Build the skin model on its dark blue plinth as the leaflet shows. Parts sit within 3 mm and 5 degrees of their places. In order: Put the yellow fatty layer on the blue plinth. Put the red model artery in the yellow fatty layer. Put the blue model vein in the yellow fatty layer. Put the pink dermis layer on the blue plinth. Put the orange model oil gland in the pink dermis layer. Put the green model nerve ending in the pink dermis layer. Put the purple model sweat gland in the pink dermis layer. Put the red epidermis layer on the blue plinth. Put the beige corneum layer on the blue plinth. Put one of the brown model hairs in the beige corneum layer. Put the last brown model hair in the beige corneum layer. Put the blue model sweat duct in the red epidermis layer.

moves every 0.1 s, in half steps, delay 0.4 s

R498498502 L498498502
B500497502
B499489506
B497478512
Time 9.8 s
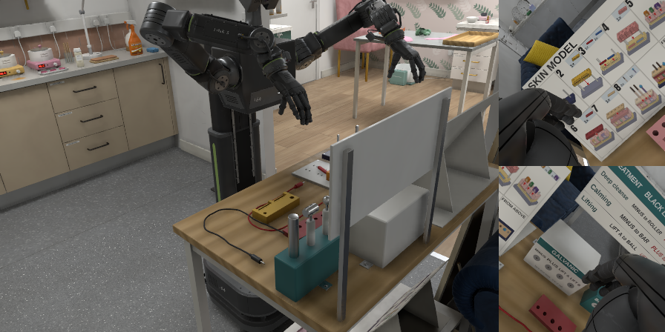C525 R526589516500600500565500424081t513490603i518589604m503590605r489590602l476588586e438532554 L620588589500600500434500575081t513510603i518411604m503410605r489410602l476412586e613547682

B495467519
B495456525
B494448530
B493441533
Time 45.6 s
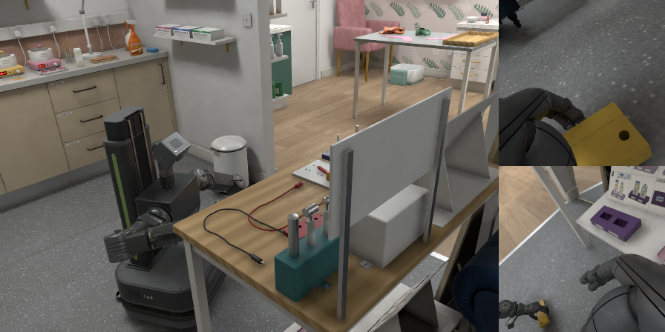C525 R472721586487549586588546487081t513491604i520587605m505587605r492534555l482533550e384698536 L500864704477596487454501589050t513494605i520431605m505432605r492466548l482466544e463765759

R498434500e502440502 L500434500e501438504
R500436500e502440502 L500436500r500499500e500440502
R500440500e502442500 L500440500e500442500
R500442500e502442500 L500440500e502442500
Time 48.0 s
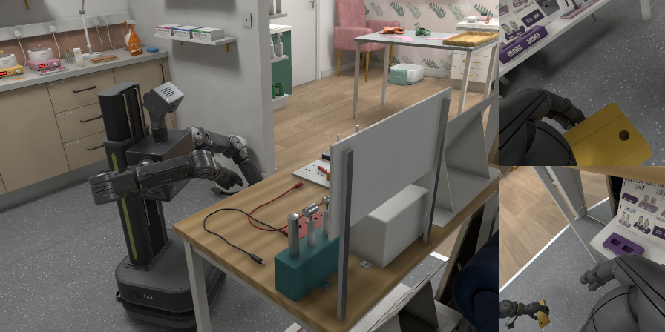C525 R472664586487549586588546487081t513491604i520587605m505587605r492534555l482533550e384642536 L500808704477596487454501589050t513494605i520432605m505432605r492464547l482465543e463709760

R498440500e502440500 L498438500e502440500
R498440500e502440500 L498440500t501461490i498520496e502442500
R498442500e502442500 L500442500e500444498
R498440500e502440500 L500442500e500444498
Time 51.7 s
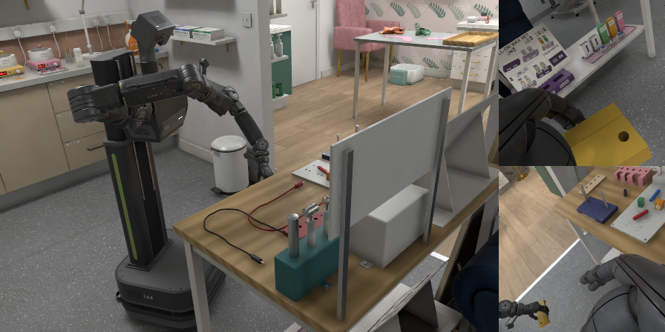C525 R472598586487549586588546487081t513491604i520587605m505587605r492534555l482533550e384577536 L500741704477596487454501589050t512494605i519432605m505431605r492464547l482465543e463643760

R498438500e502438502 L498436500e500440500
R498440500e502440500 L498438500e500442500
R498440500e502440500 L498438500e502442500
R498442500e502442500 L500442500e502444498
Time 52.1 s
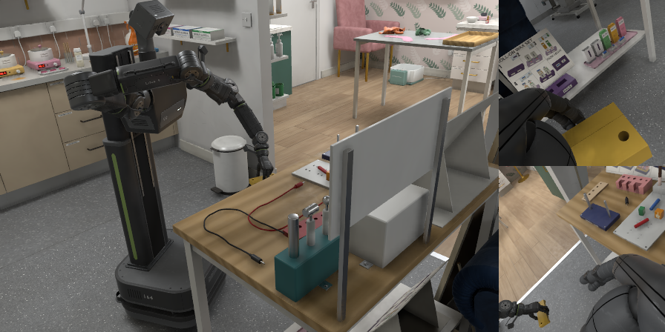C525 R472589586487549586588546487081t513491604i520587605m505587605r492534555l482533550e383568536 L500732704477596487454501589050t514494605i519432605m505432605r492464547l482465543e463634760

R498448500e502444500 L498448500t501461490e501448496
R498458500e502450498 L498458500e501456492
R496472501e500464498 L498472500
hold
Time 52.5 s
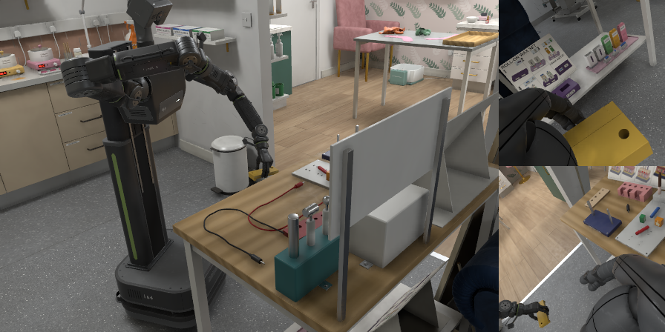C525 R472580586487549586588546487081t513491604i520587605m505587605r492534555l482533550e384559536 L500723704477596487454501589050t514494605i519432605m505432605r492464547l482465543e463625760

hold
R498496500
hold
Lt501461490
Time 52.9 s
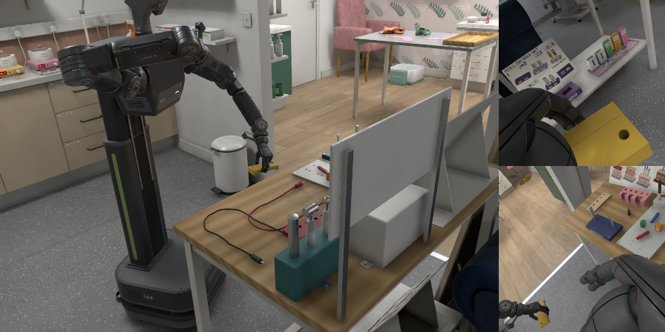C525 R472574586487549586588546487081t513491604i520587605m505587605r492534555l482533550e383552535 L500718704477596487454501589050t514494605i519432605m505432605r492464547l482465543e463619759

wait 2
L488468478490506489500
L478438455480510477500
L471412434472514468500e452488542
L468404426468516465500e444496542
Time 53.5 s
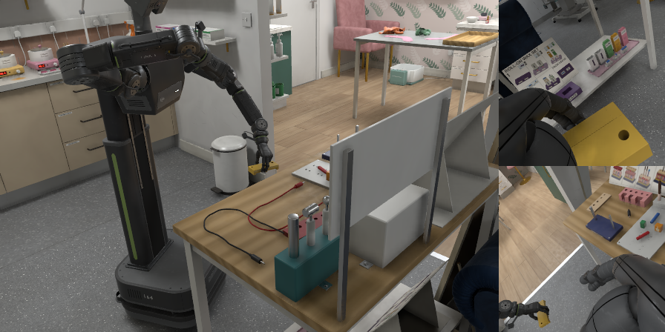C525 R472574586487549586588546487081t513491604i520587605m505587605r492534555l482533550e383552535 L500718704477596487454501589050t513494605i519432605m505432605r492464547l482465543e463619759

L467400424468518463500e439504534
L467400424466518463500e438512528
L469400424466516463500e436518520
L470402426466516463500e435528513
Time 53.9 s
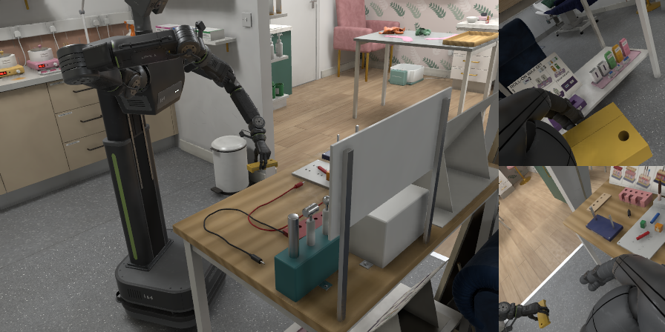C525 R472574586487549586588546488081t513491604i520587605m505587605r492534555l482533550e383552535 L498709697487597479459514590050t512494605i519432605m505432605r492464547l482465543e458617764

L470402426466516463500e440532506
L468404426465516461500e445534499
L467404424465516461500
L467404424466516463500
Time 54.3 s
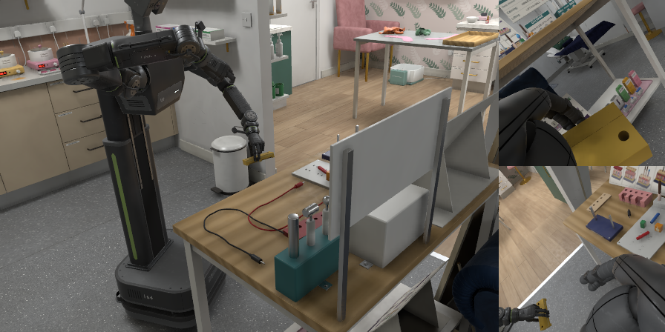C525 R472574586487549586588546488081t513491604i520587605m505587605r492534555l482533550e383552536 L493692683505592460475539588050t512494605i519432605m505432605r492464547l482465543e448619768

L469404424466516463500
L469404424466518463500
L469406424466518463500
L469406424466518463500e482548466
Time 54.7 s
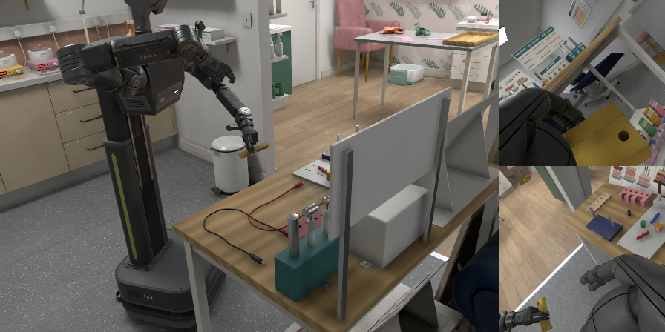C525 R472574586487549586588546488081t513491604i520587605m505587605r492534555l482533550e384552536 L489679673517582446490556582050t512494605i519432605m505432605r492464547l482465543e441624768

L470406426466516463500e488548461
L470406426466516463500e495550456
L469404424466516463500t501461490e500552449
L469406424466516463500e507552442
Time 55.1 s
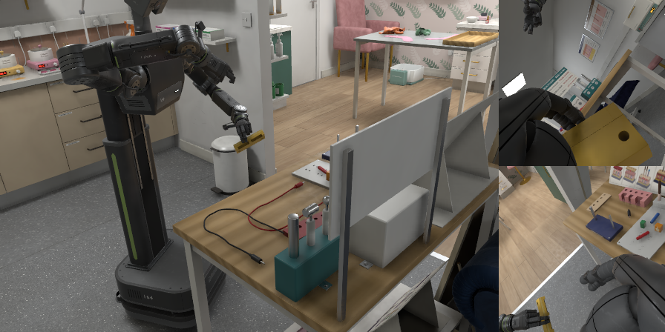C525 R472574586487549586588546487081t513491604i520587605m505587605r492534555l482533550e384552536 L485664660525567430510570571050t512494605i519432605m505432605r492464547l482465543e436631764

L471406424466516463500
L471406424468518463500
L471406424468518463500
L471406424468518463500
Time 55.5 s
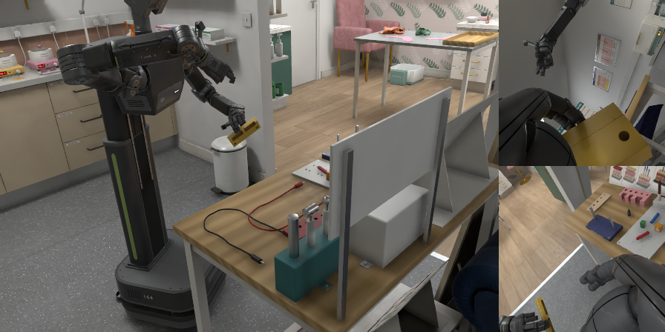C525 R472574586487549586588546487081t513491604i520587605m505587605r492534555l482533550e384552536 L480647646531545416532578554050t512494605i519432605m505432605r492464547l482465543e436638757

L471406424466518463500e534540409
L471406424466516463500e539534404
L471406424466516463500e544528400
L471406424466516463500
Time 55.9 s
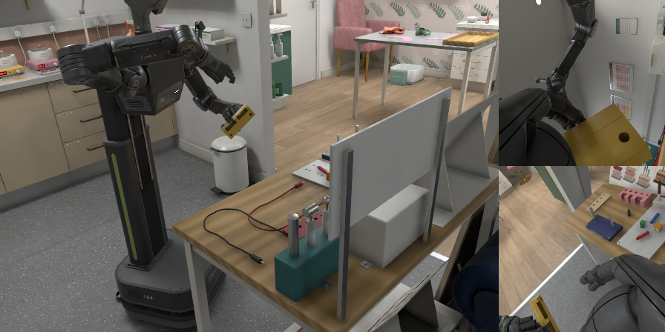C525 R472574586487549586588546487081t513491604i520587605m505587605r492534555l482533550e384552536 L476632633529524407552577536050t511494605i519432605m505432605r492464547l482465543e439646745

L473406423468516463500
L473408423468518463500
L474410425468516465500
L474414429470516466500e555486392
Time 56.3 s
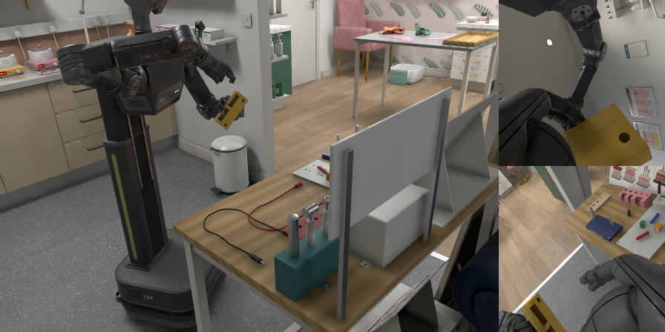C525 R472574586487549586588546487081t513491604i520587605m505587605r492534555l482533550e383552536 L472618623524504403567571519050t511494605i519432605m505432605r492464547l482465543e446651730

L475418433472514468500e555478400
L478426441475514472500e552474410
L485448460483508481500
L491470479t503460490i499519497
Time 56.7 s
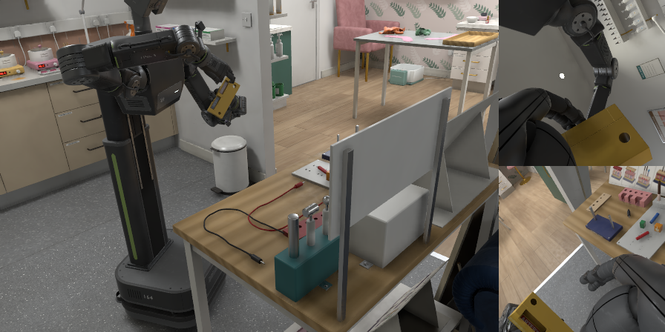C525 R472574585487549586588546487081t513491604i520587605m505587605r492534555l482533550e383552536 L467602609513480403582557499050t511494605i519432605m505432605r492464547l482465543e453652712

L495486495495502495500
hold
hold
L498498502500500500500
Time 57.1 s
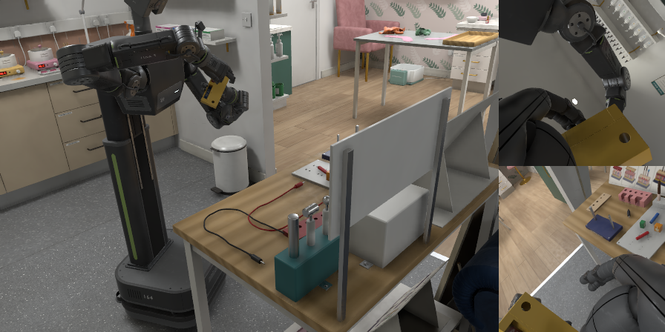C525 R472574585487549586588546487081t513491604i520587605m505587605r492534555l482533550e383552536 L464593601504469405588546489050t511494605i519432605m505432605r492464547l482465543e459649700

R499500506t500502501i500498500m500497500
R496508523498498498500t500505501i500496500m500495500
R491518544495494497500i500496500m500495500
R488526561493492497500t500503500 Lt504460490
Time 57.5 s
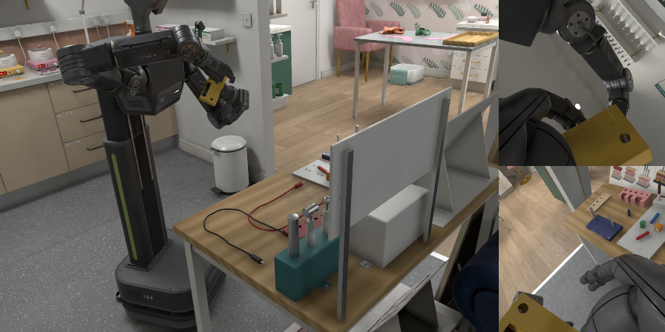C525 R472574585487549586588546488081t513492604i520586605m505587605r492534555l482533550e383552536 L464592600503468405589544488050t511494605i520432605m505432605r492464547l482465543e459648700

R487530571491492497500i500499500
R487532569493494497500
R488532565495496497500t500500501i500497500m500497500
R489528555t500512502i500492501m500491500r500500498l501500498
R489524544t500502500i500499500m500499500r500501500l501500500
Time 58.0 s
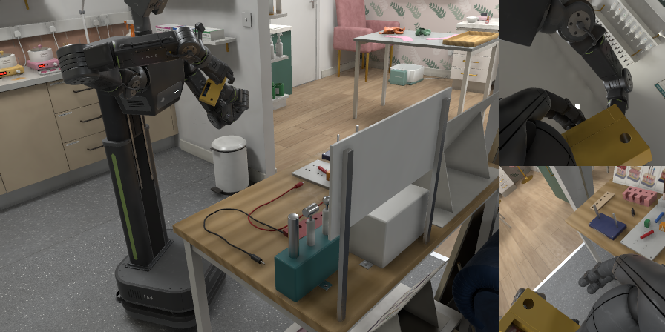C525 R471577591485551584589544489074t513496605i520582605m505582605r492534555l482533550e384551536 L464592600503468405589544488050t512494605i520432605m505432605r492464547l482465543e459648700

R493516530t500512501i500496501m500496500r500500499l501500499
R495508517t500494498i500505499m500505500r500500501l500500501
hold
hold
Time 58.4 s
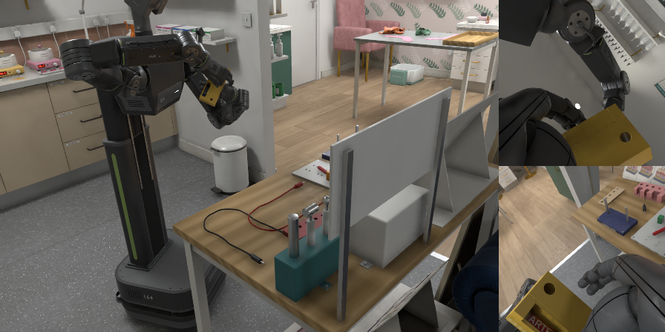C525 R469583602484554583590543490061t513503607i520577606m505576605r492534554l482533549e386548537 L464592600503468405589544488050t512494605i520432605m505432605r492464547l482465543e459648700

hold
hold
hold
hold
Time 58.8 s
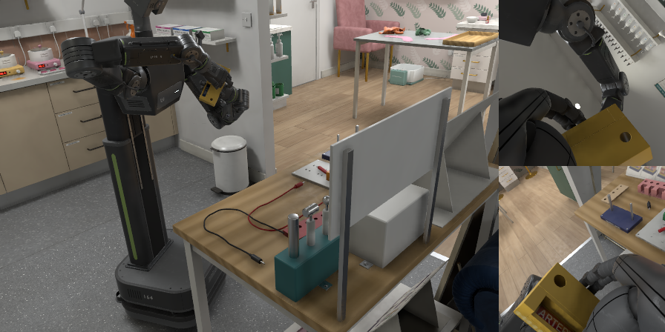C525 R469584603484554583590543490069t513499605i520581605m505581605r492534555l482533550e386548537 L464592600503468405589544488050t512494605i520432605m505432605r492464547l482465543e459648700

R501498504
hold
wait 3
Rt500505500i500493500m500494500
Rt500511500i500487500m500489500
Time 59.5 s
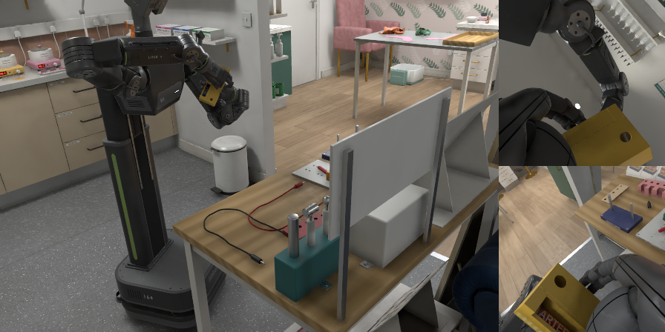C525 R469584603484554583590543490072t513497605i520582605m505581605r492534555l482533550e387548537 L464592600503468405589544488050t512494605i520432605m505432605r492464547l482465543e459648700

Rt500511500i500487500m500488500
Rt500511500i500487500m500488500
Rt500502500i500499500m500491500
Rt500512499i500494500m500496499r500500499l500500499
Rt501525496i499489499m500491497r500500498l500500498
Rt502535493i499483498m500486496l501500498
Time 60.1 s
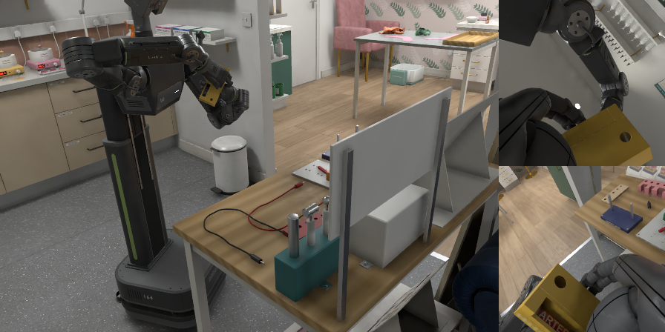C525 R469584603484554583590543490053t513506605i520571605m505571606r492534555l482533550e387548537 L464592600503468405589544488050t512494605i520432606m505432605r492464547l482465543e459648700

Rm500485496r500500497l501500498
Rt503534492i499480497m499482496l501500498
Rr500500498
Rr500500498l500500498
hold
Rr500500498l500500498
Lt504460490i498519496
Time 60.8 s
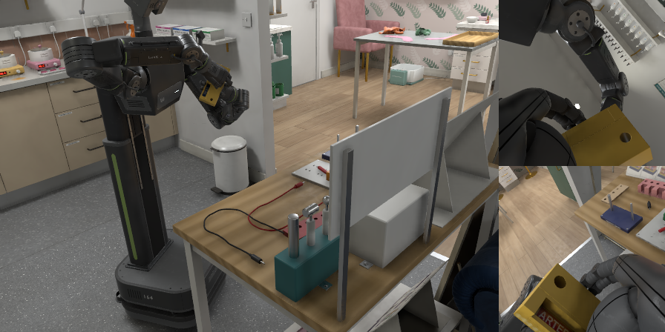C525 R469584603484554583590543490050t513508605i520570605m505570605r492534551l482533546e387548537 L464592600503468405589544488050t512494605i520432606m505432605r492464547l482465543e459648700

Rr500501498l500501498 Lt502479498i499510499m500511498
Lt499500500i501500500m500501500
Lt500501500i500499500m500499500
Lt500501500i500498500m500498500
Rr499501499l500501499 Lt500501500i500498500m500498500
Lt500502500i500497500m500497500
Lt500506500i500492500m500492500r500500502l500500502
Lt500509500i500487500m500488500r500501503l500501503
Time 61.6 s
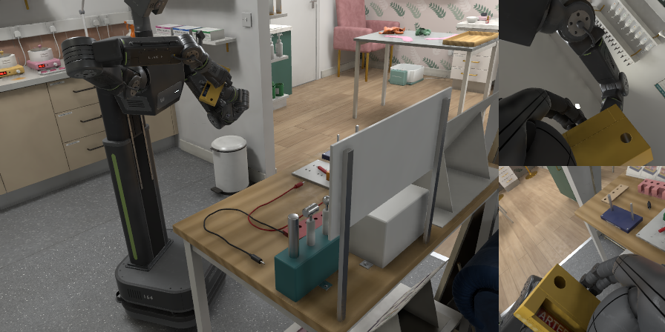C525 R469584603484554583590543490050t513508605i520570605m505570605r492534548l482534544e387548537 L464592600503468405589544488054t512497605i520430606m505430606r492464547l482465543e459648700

Lt500507500m500489500r500501506l501502505
Lt501503500r500501505
Ll500500503
Ll500500501
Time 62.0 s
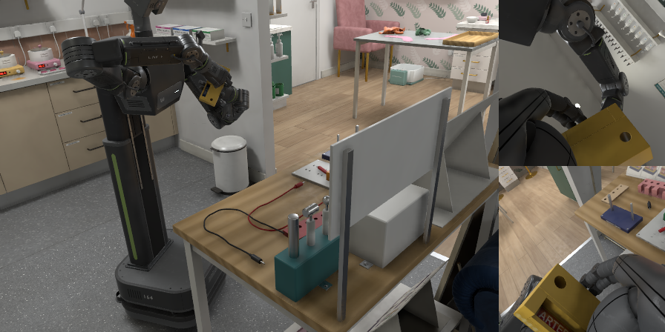C525 R469584603484554583590543490050t513508605i520570605m505570605r491535547l482535543e387548537 L464592600503468405589544488072t512505605i520419606m505420606r492465549l481466545e459648700

Lt500499500r500500502l500500501
Ll500500501
hold
Ll500500501
hold
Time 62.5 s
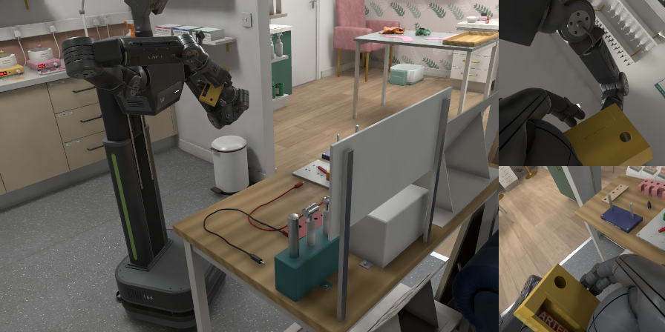C525 R469584603484554583590543490050t513508605i520570605m505570605r491535547l482535543e387548537 L464592600503468405589544488076t513505605i520416606m505416606r492466555l482467550e459648700

hold
hold
L499500504
L499500506
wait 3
L497504519
L496510537
L496518559
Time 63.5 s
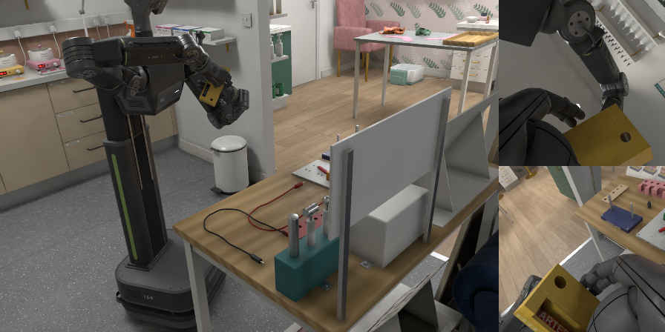C525 R469584604484554583590543490050t513508605i520570605m505570605r491535547l482535543e387548537 L464592601503468405589544488076t513505605i520416606m505416606r492466555l482467550e459649700

L499520571500500502500
L521514569510494509500e473512557
R496502501498500500500 L545506564517488519500e488502561
R490516489494500501500 L564496558525482526500
R482532475490502500500 L574494555527478530500
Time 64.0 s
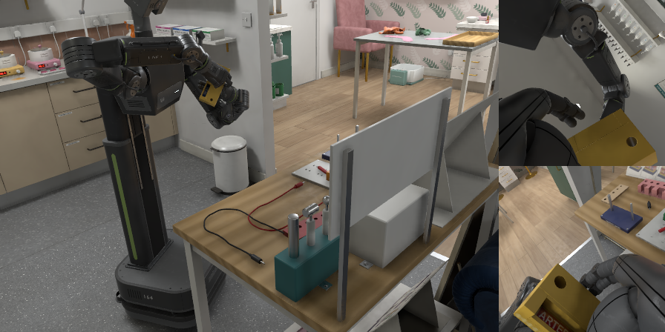C525 R469584603484554583590543490050t513508605i520570605m505570605r491535547l482535543e387548537 L464594608503468405589545488077t513505605i520416606m505416606r492466555l482467550e457650706

R473548460488502500500 L578492554529478532500
R468560451486504498500 L575490553529478532500
R464568443482504499500 L573490553529478532500
R462574439480506499500 L573490553529478532500e541438593
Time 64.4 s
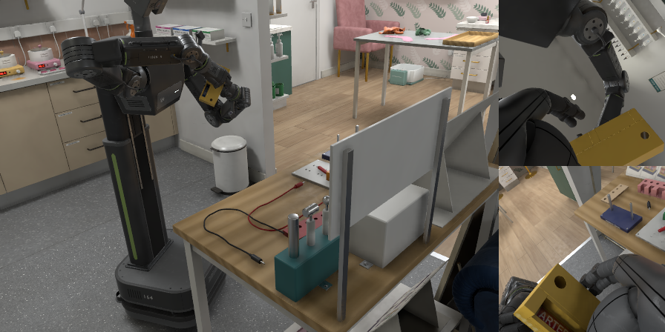C525 R469585603484555582590543489050t513508605i520570605m505570605r491535547l482535543e386549537 L471595616512478403584554498077t513505605i520416606m505416606r492466555l482467550e456650717

R461578435478506500500 L573492553529478532500e544426594
R461582433476506500500 L571492553529476532500
R460582431474506500500 L569492552529476530500
R465582433473506498500e465686494 L565492550531478529500
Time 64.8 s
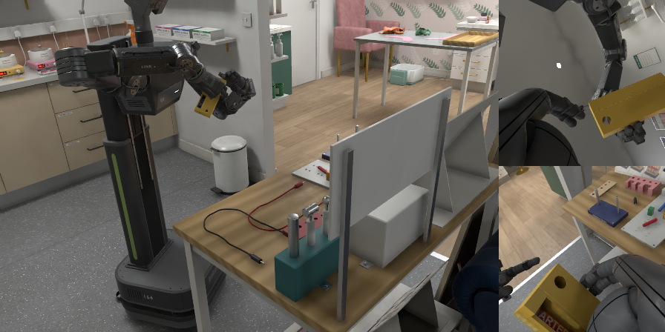C525 R464595594486561578590541484050t513508605i520570605m505570605r491535547l482535543e378557534 L483595624525498403573566518077t513505605i520416606m505416606r492466555l482467550e462643730

R469580434471506499500e475688506 L563494551531478529500
R476578437472508501500i497480497m500483496r500501499e478644516 L561494551531478531500
R480570440470508501500e474578516 L559494551529476532500
R487562445470508501500e473522510 L557494553529476532500
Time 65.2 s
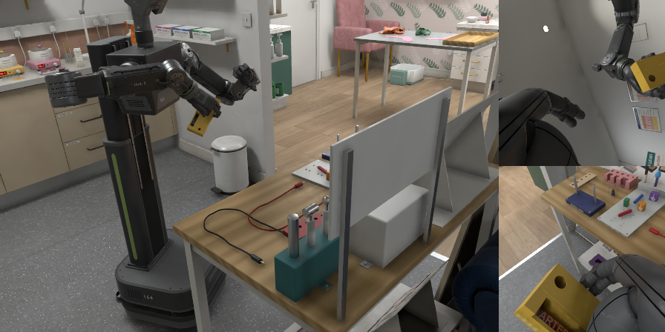C525 R458608583489570571589539476050t513508605i520570605m505570605r491535547l482535543e370578531 L495595632536518408558572537077t513505605i520416606m505416606r492466555l482467550e469629745

R494552450467508499500e478488504 L555494554529476532500
R505542457469508499500 L553496554529478532500
R515532467469508499500 L551496552531478531500
R526520475469508499500 L547498553531478531500
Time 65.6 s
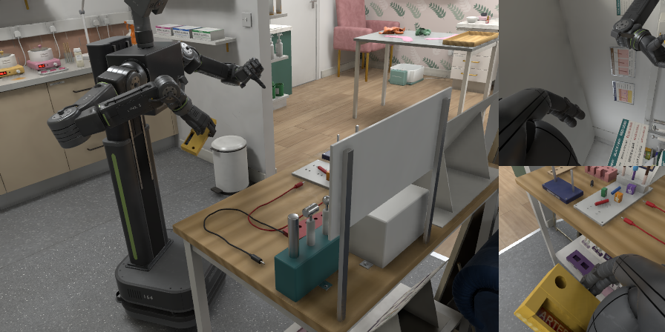C525 R455620573492579561588534468050t513508605i519570605m505570605r491536547l482535543e367597534 L505595639541540418540573555077t513505605i520416606m505416606r492466555l482467550e473608756

R536508484469508499500 L543498554531476531500
R545498491469510499500 L541500554531476531500
R552488498469508499500 L539500552531476531500
R560480506471508499500 L537500553531476531500
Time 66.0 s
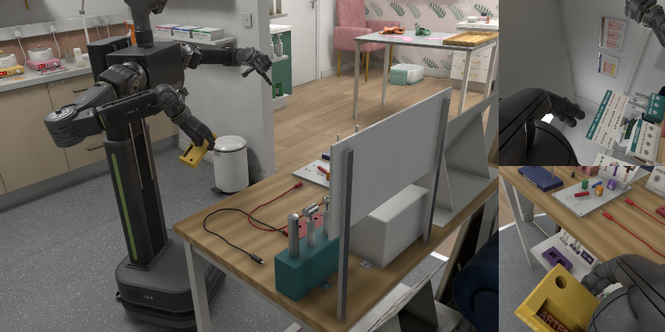C525 R457627566495589546587527458050t513508605i519570605m505570605r491536547l482535543e367591533 L514595648541562433519567572077t513505605i520416606m505416606r492466555l482467550e473591762

R567470515471508499500 L535500553531476531500e504470499
R572464521473508498500 L531500552529476532500e503474495
R577458526475506498500 L526502550529478532500e507474493
R577456528475506498500 L524502551531478531500
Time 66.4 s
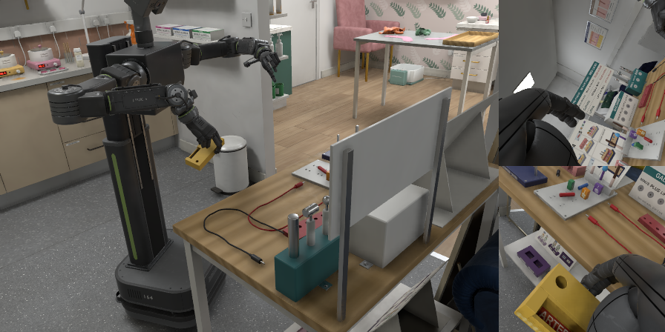C525 R465627564496595531584520450050t513508605i519570605m505570605r491536547l482535543e378568531 L521596657536578450499555584077t513505605i520416606m505416606r492466555l482467550e472584764

R576454530477506498500 L522504549531478531500
R574454531479506497500 L523504551531478531500
R570454531481506497500 L522506549531478531500
R566456530481504497500e576468546 L520504549531478531500
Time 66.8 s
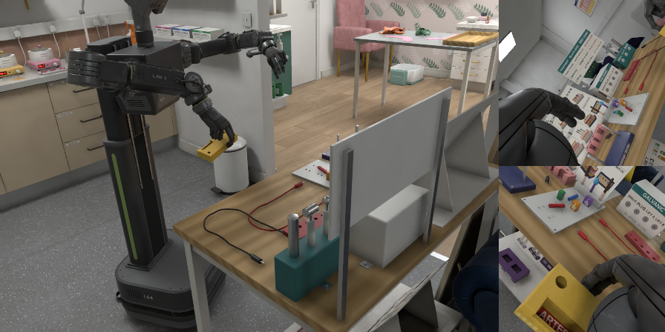C525 R475622566497598519583513445050t513508605i519570605m505570605r491536547l482535543e395550537 L525597664528589465482541589077t513505605i520416606m505416606r492466555l482467550e473581763

R561460527483504497500e566486534 L520506549531478531500
R553464524486504498500e558502523 L518504546531480529500
R535474517489502498500t501535492i500481497e541506516 L511502533522484523500e515478481
R518484509
